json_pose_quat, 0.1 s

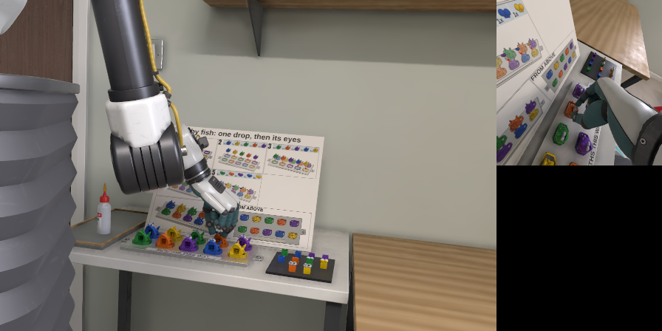R 373 -424 46, 28 0 -96, -41 -90 -12, 5, tips 15 32 125, 16 60 125, 6 44 71, -10 40 63, -21 40 57. Base. Camera -623 -263 336, 97 -21 -13, -21 -98 6
{"arm": {"position": [0.373, -0.424, 0.046], "rotation": [0.033, -0.966, 0.216, -0.137], "gripper": 0.005, "thumb": [0.015, 0.032, 0.125], "index": [0.016, 0.060, 0.125], "middle": [0.006, 0.044, 0.071], "ring": [-0.010, 0.040, 0.063], "little": [-0.021, 0.040, 0.057]}, "base": [0.000, 0.000, 0.000]}

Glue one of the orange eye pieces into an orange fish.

{"arm": {"position": [0.374, -0.424, 0.046], "rotation": [0.020, -0.970, 0.216, -0.105], "gripper": 0.000, "thumb": [0.015, 0.034, 0.124], "index": [0.016, 0.058, 0.125]}}
